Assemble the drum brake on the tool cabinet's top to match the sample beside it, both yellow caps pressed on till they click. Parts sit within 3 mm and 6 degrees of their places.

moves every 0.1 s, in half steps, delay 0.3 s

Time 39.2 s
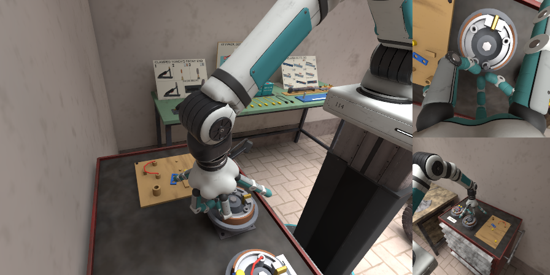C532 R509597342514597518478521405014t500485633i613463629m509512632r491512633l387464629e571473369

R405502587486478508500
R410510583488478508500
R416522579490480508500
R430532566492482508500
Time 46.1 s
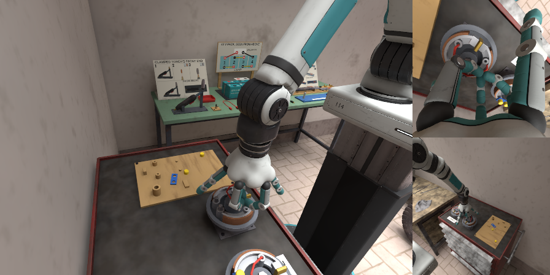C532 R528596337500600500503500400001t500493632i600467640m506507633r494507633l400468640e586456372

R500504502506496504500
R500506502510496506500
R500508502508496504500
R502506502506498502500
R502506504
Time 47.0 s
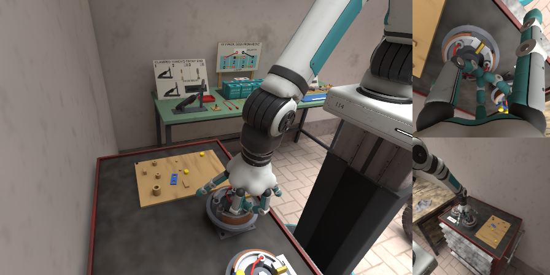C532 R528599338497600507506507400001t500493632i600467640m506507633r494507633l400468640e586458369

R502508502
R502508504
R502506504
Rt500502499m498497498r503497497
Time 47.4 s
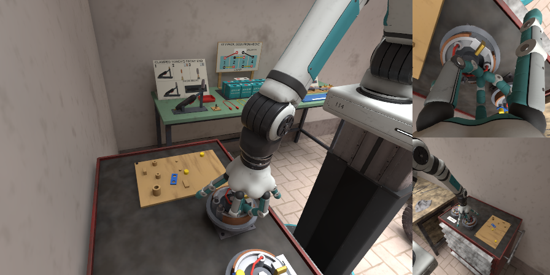C532 R528601338497600507506507400001t500493632i600467640m506507633r494507633l400468640e585459368

R500500502t500501500m499500500r500499500
Rt500499500m500501500r500501500
Rm501501500r499501500
Rt500498499m501501499
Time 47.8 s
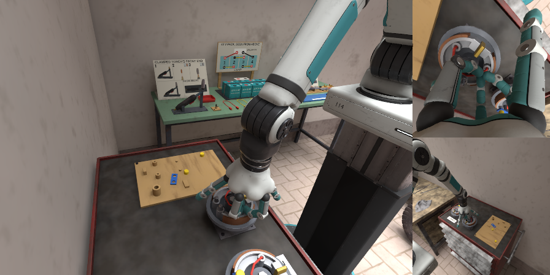C532 R528602338497600507506507400002t500493632i600467640m507507633r494507633l400468640e584460368

Rt500497500i502499498m501502499r499502499l498499498
Rt500495500i507498494m501503499r498504499l493498494
Ri508498494m500502500r499503499l492497494
Ri510497492l490497492
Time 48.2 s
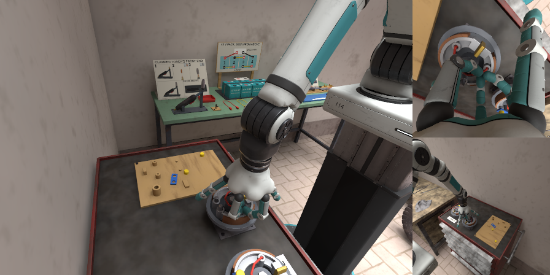C532 R528602338497600507506507400005t500491632i600467640m508509633r493508633l400468640e584460368

Ri507498494r500501500l493498494
Ri505498496l496499496
Ri503499497l496499496
Rl496499496
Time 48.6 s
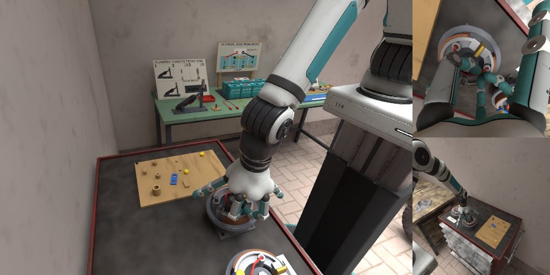C532 R528602338497600507506507400011t500487632i610465632m508511632r492511632l391465632e584460368

Rt500499501i501500499
Ri503499497
R502494504
R502486504
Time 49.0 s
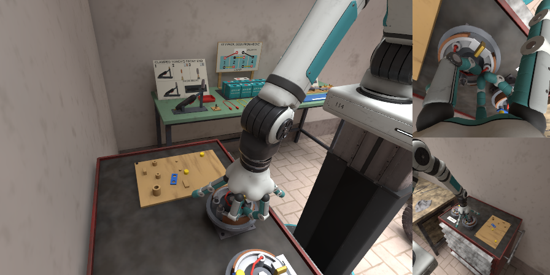C532 R528602338497600507506507400012t500486632i610464632m508511632r492511633l391465633e584460368

R500476504t500497500m502503500r498503500
R496470508500504502500t500493500m504506500r496506500
R484472518498518502500t500492500m505507500r495507500
R468480532496534500500
R446490550496552502500
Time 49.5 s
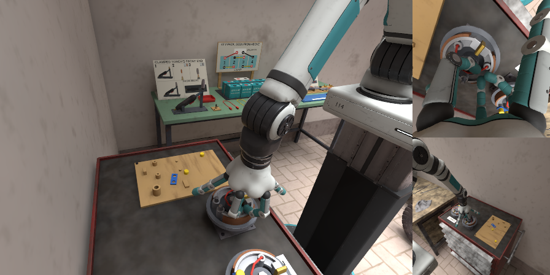C532 R528598338496600507506507400015t500484633i611464630m509512632r491512632l391465633e586457370

R426496568494572502500
R414498579494586502500
R405498587494594502500
R403504589494598502500
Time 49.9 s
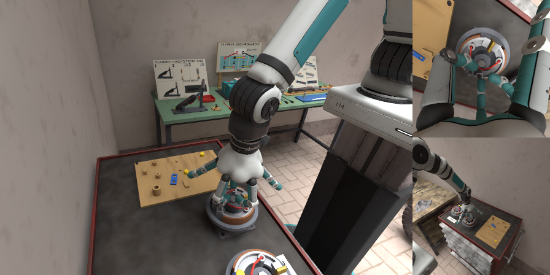C532 R519595346497600505475505403029t500477633i612464630m513518632r487518632l391465633e582458375

R405510587494598502500
R414522581496588500500
R426536570498576500500
R446546552498558500500
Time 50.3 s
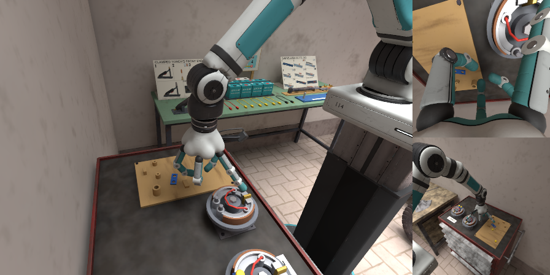C532 R498596364499600502417500444029t500477633i612464630m513518633r487519633l391465633e571466385

R466546532498536502500
R482540518500520502500
R494530506
R502518502
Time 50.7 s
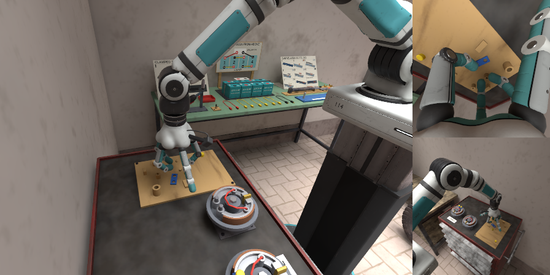C532 R483604378501600500400501493029t500477633i612464630m513518633r487519633l391465633e561478390

hold
hold
R502498500
hold
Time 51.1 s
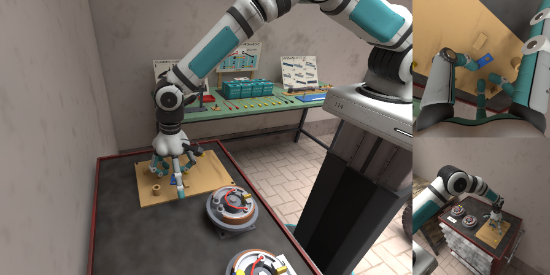C532 R482610379500600500400500498029t500477633i612464630m513518633r487519633l391465633e559482391

hold
hold
R502498500
hold
R502498500
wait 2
R504502500
R504506500
R504512500
